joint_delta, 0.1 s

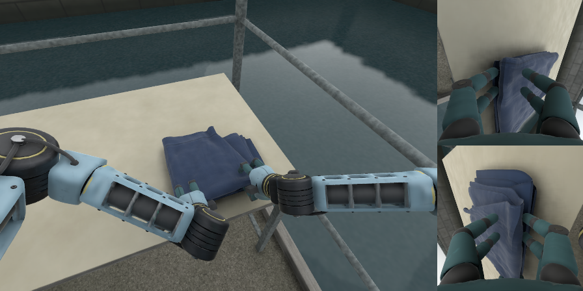R joints 69 58 -103 131 -164 59 79, 456 -133 61, 65 20 -73, -70 -21 -69, 36, tips 19 -26 131, 19 26 131, -19 26 131, -19 -26 131. L joints 83 13 -117 120 -144 100 134, 402 47 60, 66 20 -72, 69 21 69, 37, tips 18 27 131, 19 -27 131, -19 -28 132, -19 26 131. Torso joints 693. Base. Head -6 49. Camera 131 -9 591, 65 -7 -75, -10 -100 0

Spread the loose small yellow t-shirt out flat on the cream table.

R498502499503497502502499t500500500i500500500m500500500r500500501 L516490489504514494516499t500501500i500500500m500501500r500500500 B500500500 E499500
